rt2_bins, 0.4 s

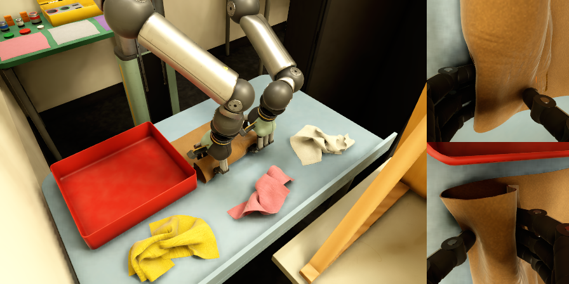R 479 -97 33, -33 -1 -94, -94 -1 33, 38, tips 0 -33 144, 23 20 146, 0 22 146, -23 26 146. L 479 71 33, -34 0 -94, -94 -1 34, 45, tips 0 36 144, 23 -30 146, 0 -28 146, -23 -26 146. Base. Camera 973 -440 714, -58 41 -70, 60 80 -2

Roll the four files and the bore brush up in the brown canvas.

0 131 130 130 129 141 127 180 128 128 128 128 128 128 128 127 128 128 127 128 130 129 130 128 140 127 153 128 129 128 128 124 128 128 121 128 128 121 128 128 128 128
